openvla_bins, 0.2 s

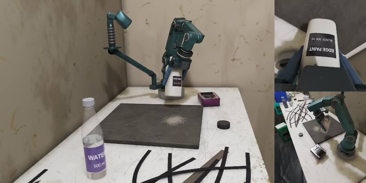R 162 -39 1232, -28 81 52, -91 -5 -40, 68. Camera 427, -6 -96 -26

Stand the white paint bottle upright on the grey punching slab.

118 133 117 136 102 119 182
